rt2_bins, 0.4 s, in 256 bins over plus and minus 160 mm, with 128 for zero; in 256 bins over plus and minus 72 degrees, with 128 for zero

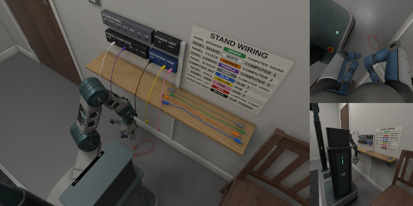R 102 -356 530, 7 4 -100, -26 -96 -6, 22, tips 0 -14 157, 21 0 124, 0 27 158, -26 0 158. Base. Camera -399 66 1693, 35 -50 -80, -82 -58 0

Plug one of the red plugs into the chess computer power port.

0 128 128 99 128 128 128 220 128 128 128 128 128 128 128 128 128 128 128 128 128 128 128
